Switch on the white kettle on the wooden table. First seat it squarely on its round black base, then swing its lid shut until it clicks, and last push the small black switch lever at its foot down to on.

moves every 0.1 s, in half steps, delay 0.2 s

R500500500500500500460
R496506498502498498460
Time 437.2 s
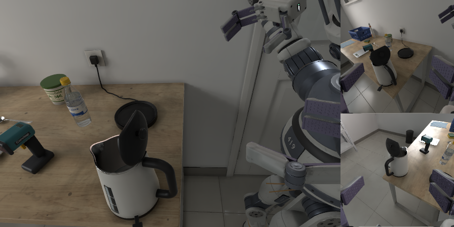C541 R537550366424550458454504589120e575545453 L530549295439529574579516559120e587587219

R490514493504494498460
R481528487506488496500
R471540482508482492460
R461554478513476491460
R455564473515470489477
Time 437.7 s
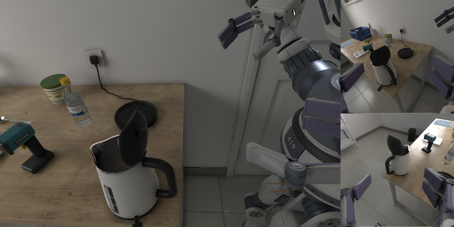C541 R534555363429554455448502585077e572547453 L530550295439529574579516559120e587587219

R452570471517468489500
R452570471517468489500
R452570471517468489500
R452572471517468487500
R450572471517468487500
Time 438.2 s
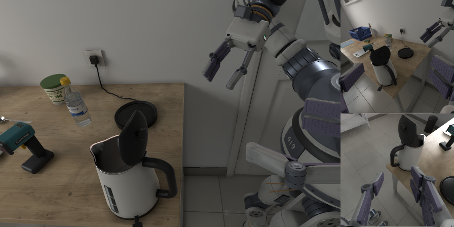C541 R523571356447566447428497569054e560554451 L530549295439529574579516559120e587587219

R450572471517468489500e442538467
R450572469517468489500e442538461
R448574467517468489500e443536453
R446576465517470489500e445534445
R446578461517472489500
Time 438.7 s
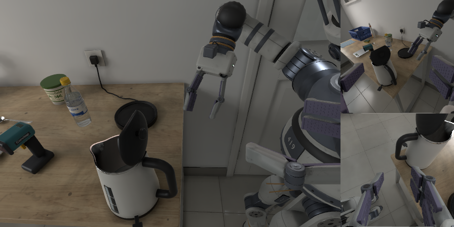C541 R510588349470579446411498546054e546563442 L530549295439529574579516559120e587587219

R450574459515476491500
R454564459510480495500
R464550464506488498500
R472536470504494500500
R483520481
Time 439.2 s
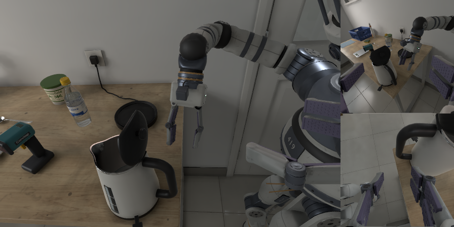C541 R499605339486586451404501528054e536570427 L530550295439529574579516559120e587587219

R493508490
hold
R500500500
hold
R498502498
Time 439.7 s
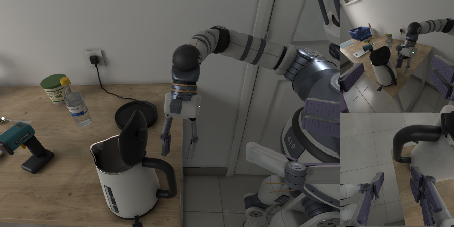C541 R497608337486586452404500528054e534571424 L530549295439529574579516559120e587587219

R497508488
R493518476
R488530463498500500500
R485536455
R485540451
R487538451
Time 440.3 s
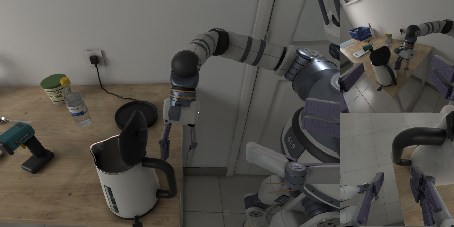C541 R495612331486586451404500527054e532573419 L530550295439529574579516559120e587587219

R488532459
R490524467
R491518475
R493516480
hold
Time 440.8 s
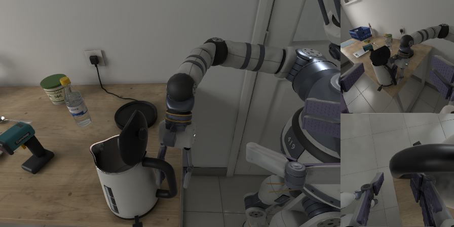C541 R492620321486586451404500527054e530577410 L530549295439529574579516559120e587587219

hold
hold
R500500500500500500460
R500500500500500500460
R500500500500500500460
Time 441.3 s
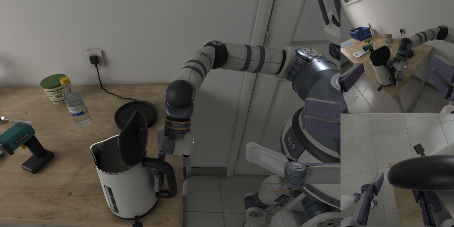C541 R492621319486586451404500528054e530577408 L530550295439529574579516559120e587587219

hold
hold
R500500500500500500460
R500500500500500500470
hold
R498500500
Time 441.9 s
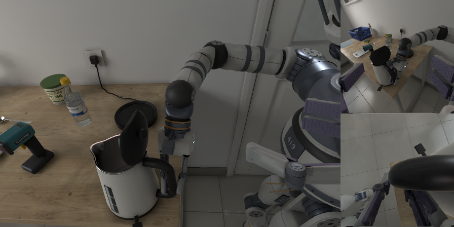C541 R492621319488586451404502527024e530578408 L530550295439529574579516559120e587587219

hold
hold
hold
hold
hold
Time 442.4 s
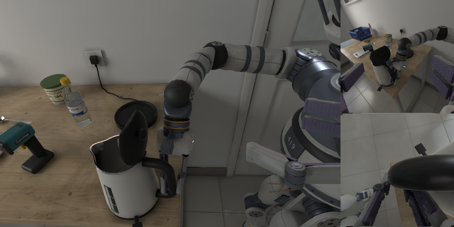C541 R492621319488586450404503528023e530578408 L530549295439529574579516559120e587587219

hold
R496500500
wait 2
R496488500
R496472500
R498450502
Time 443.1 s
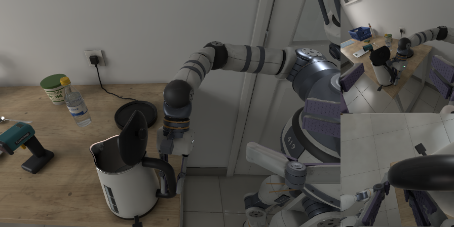C541 R492621319489586450404503528023e530578408 L530550295440529574579516559120e587587219

R500430504
R497426520
R496424540
R490444564501504510500
R489464582
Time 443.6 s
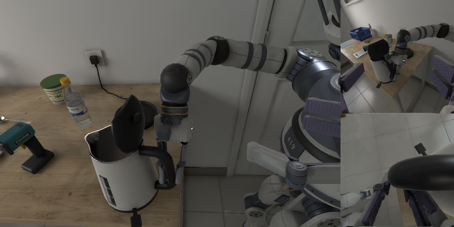C541 R492608323490586450404505527023e531572409 L530549295439529574579516558120e587587219

R488484595501506510500
R488492601
R488496603503506510500
R488494601504506508500
R488494599504506508500
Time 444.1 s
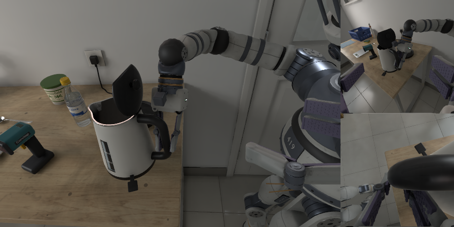C541 R489605344487586450405504531023e535572426 L530549295440529574580516558120e587587219

R488494601503504510500
R488494601505504510500
R488494603505506510500
R488494601504506508500e535514554
R486494601503506510500e535516550
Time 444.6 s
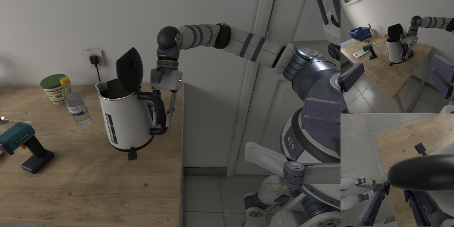C541 R486605368486586451407505535023e542574441 L530549295440529574580516558120e587587219

R488494597503506510500e536512544
R489496590e534506540
R492498576505504510500e530504534
R492504564e524506527
R493502554e523504523
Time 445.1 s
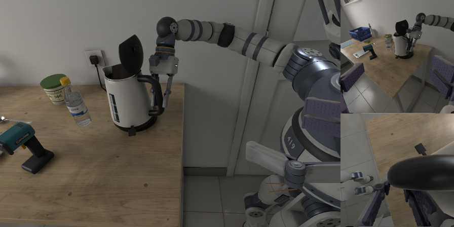C541 R483606391484586451408505539023e549578450 L530550296440529574580516558120e587587219

R493504548503502510500e523506521
R496508538e519506517
R496504528e515504515
R497496514e513500513
Re509500511
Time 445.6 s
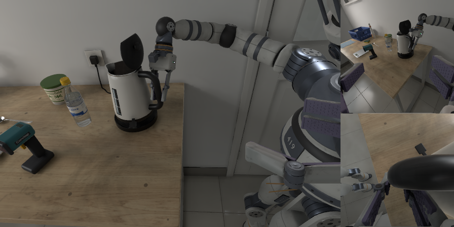C541 R481609401483585451409505540023e551580453 L530549296439529574579516558120e587587219

R500490502505500512500
R500488502505500514500
R502492502505500514500
R500492502505500512500
R500492502505500512500
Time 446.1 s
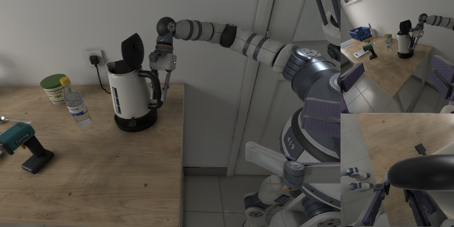C541 R481610402482586452409503540023e552580454 L530549296439529574579516558120e587587219

R500490502505500512500
hold
R500490500503500512500
hold
R500492500505500512500
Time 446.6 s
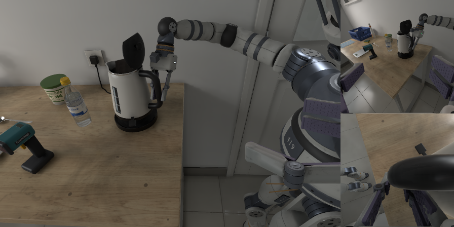C541 R481610402480586452409501541023e552580455 L530550296440529574579516558120e587587219

hold
hold
R500490502
hold
hold
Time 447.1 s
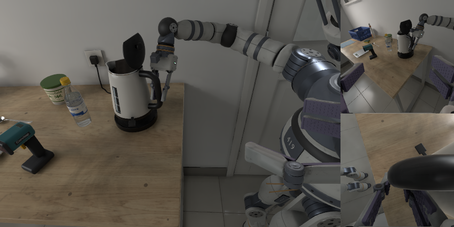C541 R481610401480586453409501540023e552580455 L530550296440529574579516559120e587587219

R502488502
hold
hold
R500490502
hold
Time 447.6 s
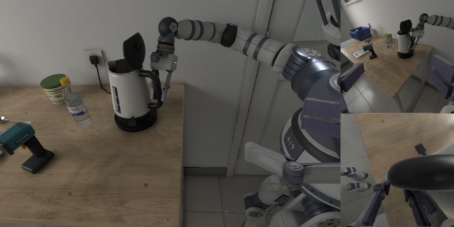C541 R482609401480586453409500541023e553580455 L530550296440529574579516558120e587587219

hold
R500498502503500510500
R500506502
R502516502502500506500
R502516502
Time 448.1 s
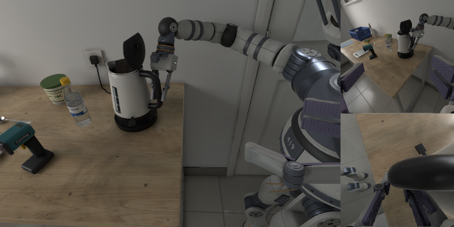C541 R481611401480586453408501540023e553581455 L530550296440529574579516558120e587587219

R500516504
R500512504
R500510502
R500506502504500508500
R500502502
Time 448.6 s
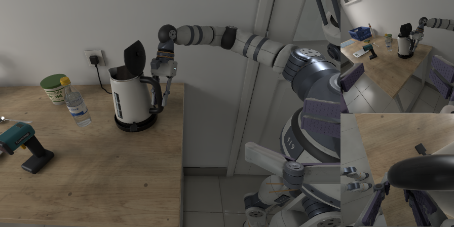C541 R482616402481586452409503540023e553583456 L530550296440529574579516558120e587587219

hold
hold
R502492502503500510500
hold
hold
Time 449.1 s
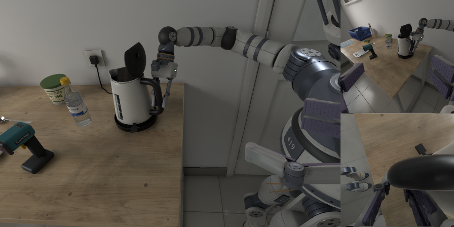C541 R482617401481586452408502540023e553583456 L530550295440529574579516558120e587587219

hold
R498498500500500498531
hold
R500500498
hold
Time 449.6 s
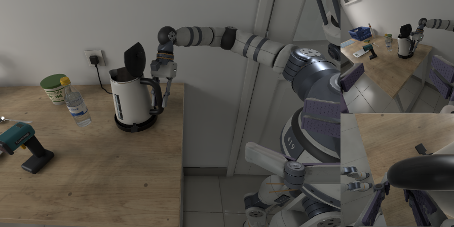C541 R481617401483586452408505540023e552583455 L530550295439529574579516559120e587587219

hold
hold
hold
hold
hold
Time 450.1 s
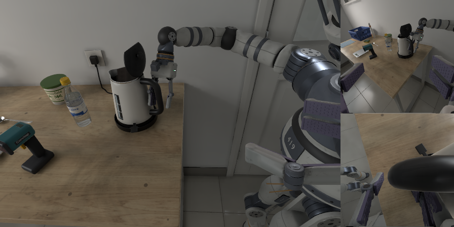C541 R482617401482586452408503540054e552583455 L530550295440529574580516558120e587587219

hold
R505490512504500498500
R510482527508502496500
R517466545516502493500
R523454557521502491500
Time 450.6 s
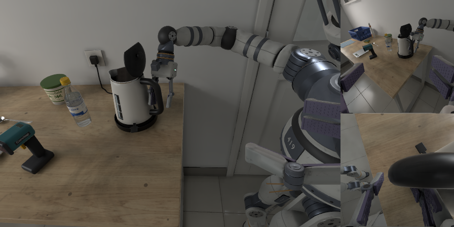C541 R482616404483587454409503541054e553582456 L530550295440529574579516558120e587587219

R523438555522506495500
R521430545520514501460
R515428521514524509460
R510430501507532516460
R505432486503536520500
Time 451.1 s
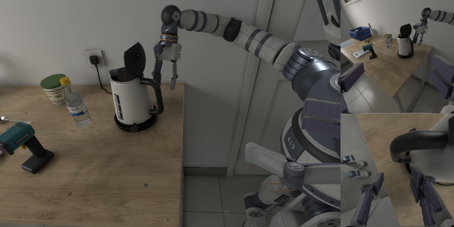C541 R487602415480593469413497549054e557574457 L530550295440529574580516558120e587587219

R503434482503536522500
R503434482501534522460
R503434484501534522468
R503434484501534520500
R503434484501534520500
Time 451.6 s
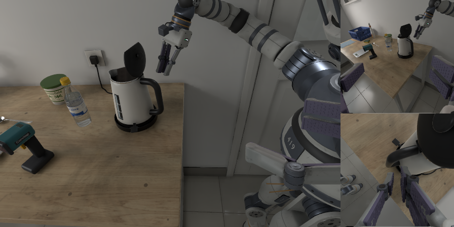C541 R488586411456588481433482572014e561567458 L530550295440529574580516558120e587587219

R495438482503534520500e493472482
R483444481503534520500
R461460482505532516500
R443476485505528514500
R438488492506518508500
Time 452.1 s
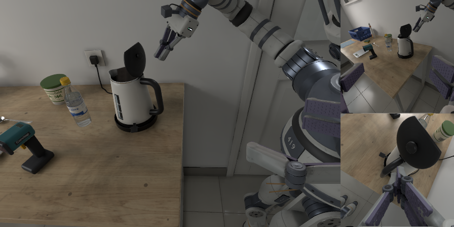C541 R485572407440580498460472587000e559559453 L530550295439529574579516559120e587587219

R442494501504510506500
R449496511502506504500
R451500517
R451500519500500502500
R451502517
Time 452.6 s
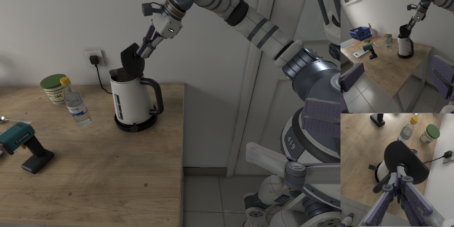C541 R472571407437577506470468590000e552557445 L530550295439529574579516559120e587587219

R451502511
R450502507
R450506507
R451512509
R455522513
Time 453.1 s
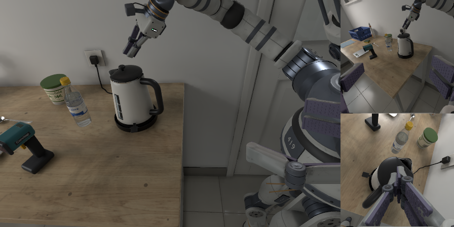C541 R460571410437577506470468590000e547557438 L530550295439529574579516559120e587587219

R459530516
R465532516
R469532514
R479528509
R490524503
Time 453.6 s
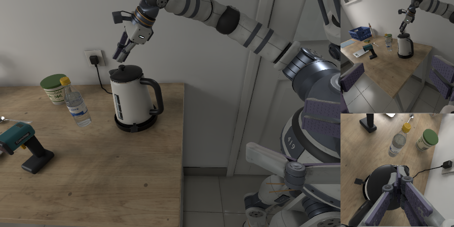C541 R450577413436577506470468590000e543560435 L530550295439529574579516559120e587587219

hold
hold
R498510502
hold
hold
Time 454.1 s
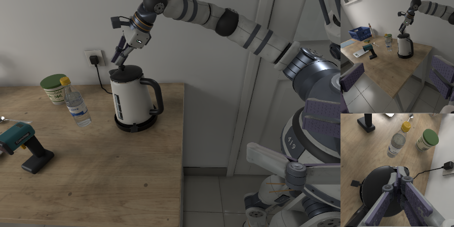C541 R449579413435576506470468590000e543561435 L530550295440529574579516559120e587587219

R501500488
R504490470
R510486438498502496500
R517486415498504496500
R522498399498506494500
R522516395498508492500
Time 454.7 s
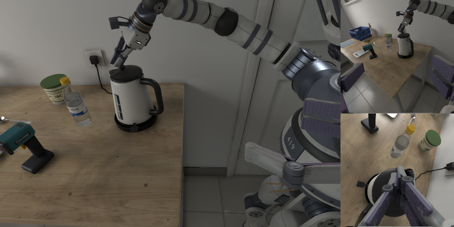C541 R451577403437577507471469590000e541559430 L530549295439529574579516559120e587587219

R520536397497512490500
R518554405497514488500e474512438
R510578432497518486500e471528446
R500598466497520482500
R492612500495522482500
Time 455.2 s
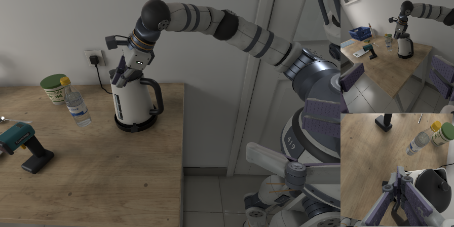C541 R455587381445583511478472594000e536559416 L530549295439529574579516559120e587587219

R489614515495520482500
R489608521497518486500
R491598522497514488500
R493588518498510492500
R495580514498506496500
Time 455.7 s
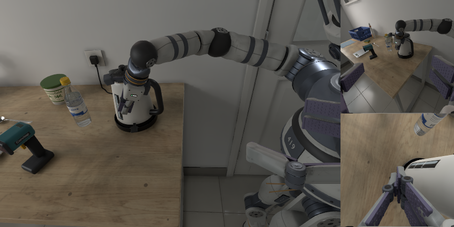C541 R453613383459590517490477597000e531571412 L530549295439529574579516559120e587587219

R500568506
R500556504
R500540502500500500500
R500528502
R500522500
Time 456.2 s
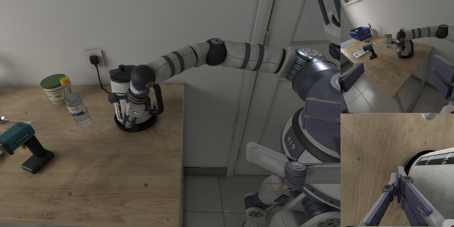C541 R452628385461591517492478597000e530578413 L530549295439529574579516559120e587587219

R500520500
R500514500
hold
hold
hold
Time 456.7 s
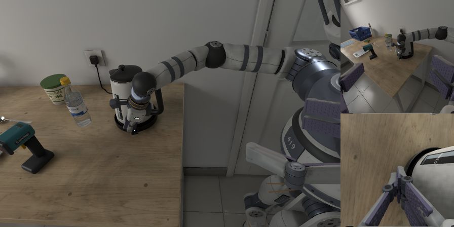C541 R453632385461591517492478597000e530580414 L530549295439529574579516559120e587587219

hold
R500502500
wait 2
R500488498
R502470496
R505446488
R513432479500500500540
R526426463500500498540
R539428450500500498540
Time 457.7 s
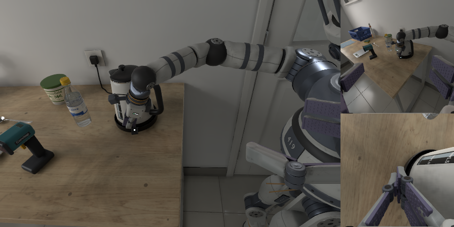C541 R454623383461591517492478597000e531575413 L530549295439529574579516558120e587587219

R547430441500500500540
R552434439500500500540
R549442441500500500540
R545450449500500498540
R534464462500500498540
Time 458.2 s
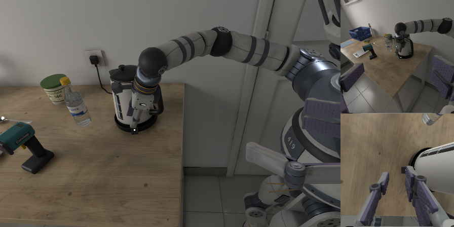C541 R465607370461590517492478597049e533566409 L530549295440529574580516558120e587587219

R524474473500500498540
R511486487500500498536
hold
R500500498
hold
